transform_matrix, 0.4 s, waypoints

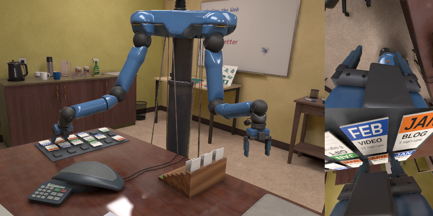R 443 -573 32, -31 -52 -80, 86 -51 0, 60. L 384 490 88, 8 7 -99, 38 -93 -4, 94. Base. Camera 1621 357 598, -93 -26 -25, -28 96 3
right matrix: 0.409 0.858 -0.311 0.443 0.683 -0.514 -0.519 -0.573 -0.605 0.000 -0.797 0.032; gripper: 0.060
left matrix: 0.923 0.377 0.075 0.384 0.372 -0.925 0.071 0.490 0.096 -0.037 -0.995 0.088; gripper: 0.094
base: 0.000 0.000 0.000

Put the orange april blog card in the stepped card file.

right matrix: 0.410 0.859 -0.308 0.443 0.684 -0.513 -0.519 -0.573 -0.604 0.002 -0.797 0.028; gripper: 0.050
